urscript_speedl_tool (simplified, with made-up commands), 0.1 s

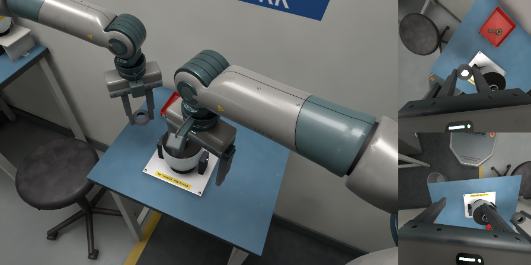R 19 539 316, 0 100 1, -80 -1 60, 114. L -140 595 499, 0 100 0, 93 0 38, 45. Base. Camera 766, 3 80 60, 100 -4 0

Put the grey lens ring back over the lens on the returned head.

right: speedl(in_tool([0.129, -0.176, -0.007, 0.00, 0.00, 0.00]), a=5)
right: rq_move(0)
left: speedl(in_tool([-0.188, 0.163, -0.083, 0.01, -0.01, -0.43]), a=5)
left: rq_move(184)
set_base([0.000, 0.000, 0.00])
